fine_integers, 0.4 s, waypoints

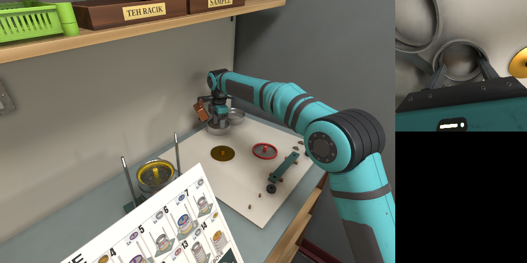R 967 -133 834, 0 0 -100, -96 27 0, 73. Base. Camera 252 413 1407, 71 -43 -56, -54 -84 -3
96680,-13310,83396,18925,-25047,-27,7263,0,0,0

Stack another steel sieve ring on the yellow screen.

94414,-11952,86932,18795,-25210,68,8375,-2,-1,1
